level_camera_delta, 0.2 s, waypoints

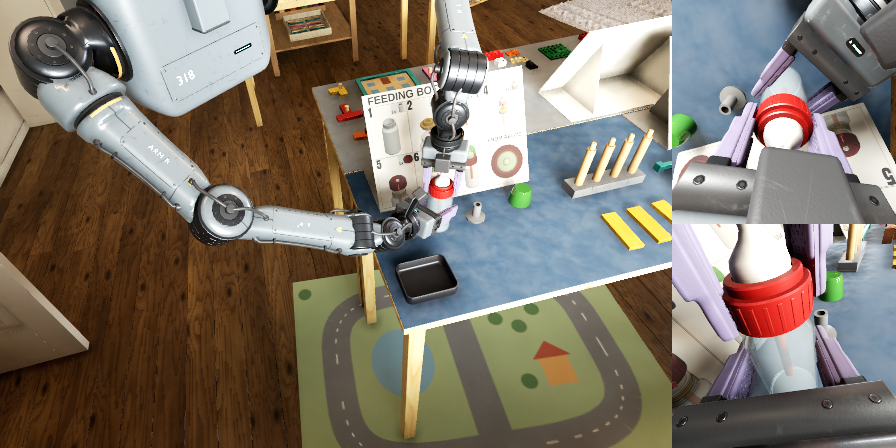R 186 764 785, 70 26 66, 68 0 -73, 59. L 183 702 782, 0 100 0, -95 0 30, 57. Base. Camera 1592, -7 72 70, 100 9 0

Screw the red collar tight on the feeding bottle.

R500500501500499501491 L500500500500552500492 B500500501
